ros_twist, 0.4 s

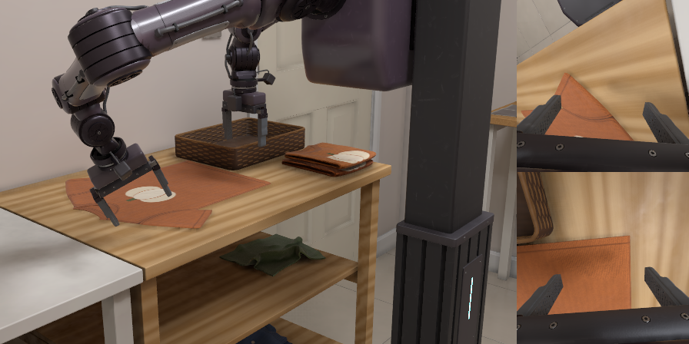R 522 -156 941, 0 0 -100, -100 3 0, 110. L 424 267 897, 1 -48 -88, 46 78 -42, 110. Base. Camera -588 1053 1341, 63 -72 -29, -75 -66 -1

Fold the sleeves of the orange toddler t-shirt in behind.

right_twist: {linear: {x: 0.000, y: 0.000, z: 0.000}, angular: {x: 0.00, y: 0.00, z: 0.00}}
right_gripper: {position: 0.110}
left_twist: {linear: {x: 0.060, y: -0.144, z: -0.008}, angular: {x: 0.10, y: -0.25, z: -0.91}}
left_gripper: {position: 0.110}
cmd_vel: {linear: {x: 0.000, y: 0.000}, angular: {z: 0.000}}
